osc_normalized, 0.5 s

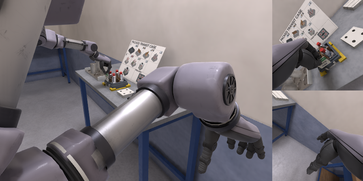R 284 -312 196, 0 0 -100, 100 0 0, 96, tips 15 -12 123, 26 105 124, 5 106 125, -16 106 122, -40 102 103. L 431 642 111, 11 16 -98, -99 6 -11, 0, tips 15 -40 124, 21 -52 125, 5 -52 125, -12 -42 56, -28 -40 51. Base. Camera -48 -494 501, 49 78 -40, 85 -53 -1

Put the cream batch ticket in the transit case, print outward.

[0.000, 0.000, 0.000, 0.000, 0.000, 0.000, -1.00, 0.000, 0.000, 0.000, 0.000, 0.000, 0.000, 0.000, 0.000, 0.000, 0.000, 0.000, 0.000, 0.000, 0.000, 0.000, 0.008, 0.003, -0.023, -0.019, 0.005, -0.014, 1.00, 0.000, 0.000, 0.000, 0.000, 0.000, 0.000, 0.000, 0.000, 0.000, 0.000, 0.000, 0.000, 0.000, 0.000, 0.000, 0.000, 0.000, 0.000]
